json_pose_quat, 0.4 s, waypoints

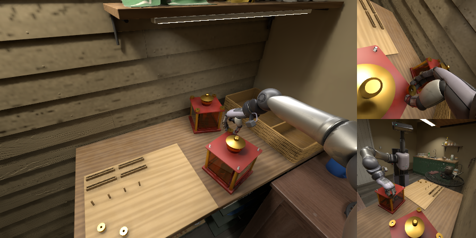R 626 -227 156, -2 -1 -100, 77 64 -2, 21, tips 13 19 104, 20 53 105, 5 52 106, -9 34 55. Base. Camera 139 -4 593, 79 -2 -61, -2 -100 0
{"arm": {"position": [0.626, -0.227, 0.156], "rotation": [0.005, -0.422, -0.906, 0.009], "gripper": 0.021, "thumb": [0.013, 0.019, 0.104], "index": [0.020, 0.053, 0.105], "middle": [0.005, 0.052, 0.106], "ring": [-0.009, 0.034, 0.055]}, "base": [0.000, 0.000, 0.000]}

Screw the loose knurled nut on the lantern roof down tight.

{"arm": {"rotation": [0.003, -0.774, -0.633, 0.007], "gripper": 0.002, "thumb": [0.014, 0.031, 0.102], "index": [0.019, 0.048, 0.104], "middle": [0.005, 0.046, 0.103], "ring": [-0.009, 0.034, 0.052]}}
